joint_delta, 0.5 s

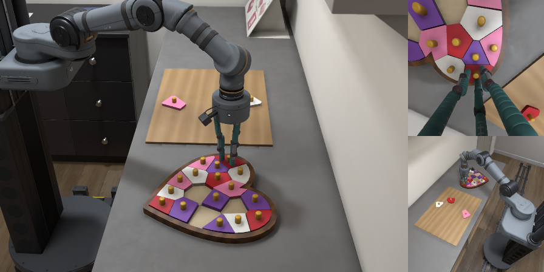R joints 24 -3 64 59 -18 68 -125, 660 -240 838, 0 0 -100, -100 9 0, 27. Torso joints 754. Base. Camera 671 -1296 1622, -7 83 -56, 100 8 0

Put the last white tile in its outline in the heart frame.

R480488454522490529523500
